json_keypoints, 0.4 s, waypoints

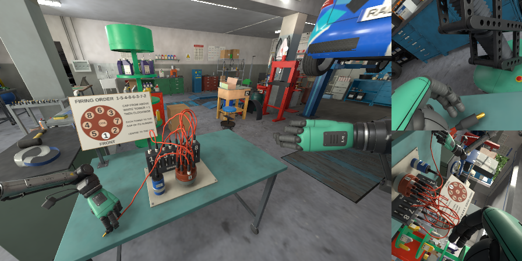R 483 -274 1185, 93 15 -33, -18 98 -5, 24, tips 15 27 124, 23 66 126, 6 67 125, -10 40 66, -21 39 60. L 427 330 832, -2 -9 -100, 54 84 -9, 24, tips 15 -27 124, 24 -66 126, 7 -66 125, -10 -40 66, -21 -39 60. Base. Head 0 22. Camera 126 0 1382, 90 0 -44, 0 -100 0
{"right": {"points": [371.6, -293.0, 1224.4, 487.4, -296.2, 1186.2, 479.5, -252.8, 1184.0], "thumb": [15.4, 27.3, 124.5], "index": [23.4, 66.3, 125.7], "middle": [6.2, 66.7, 125.2], "ring": [-9.8, 39.9, 66.1], "little": [-21.4, 38.6, 59.8]}, "left": {"points": [428.9, 341.2, 951.5, 438.9, 348.4, 830.2, 415.3, 311.6, 834.0], "thumb": [14.5, -27.3, 124.1], "index": [23.5, -66.4, 125.6], "middle": [6.5, -66.0, 125.2], "ring": [-9.9, -40.4, 65.7], "little": [-21.5, -39.4, 59.9]}, "base": [0.0, 0.0, 0.000], "head": [-0.001, 0.384]}

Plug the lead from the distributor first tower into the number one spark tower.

{"right": {"points": [371.9, -293.1, 1224.2, 487.7, -296.4, 1186.0, 479.8, -252.8, 1183.9], "thumb": [15.5, 27.1, 124.5], "ring": [-9.9, 40.1, 65.3], "little": [-21.2, 38.6, 59.9]}, "left": {"points": [428.8, 342.0, 938.9, 438.8, 349.2, 817.5, 415.2, 312.2, 821.4], "thumb": [14.6, -27.2, 124.1], "index": [23.5, -65.8, 125.6], "middle": [6.5, -66.1, 125.3], "ring": [-9.9, -40.4, 65.5], "little": [-21.2, -39.3, 59.3]}, "base": [0.0, 0.1, 0.000]}
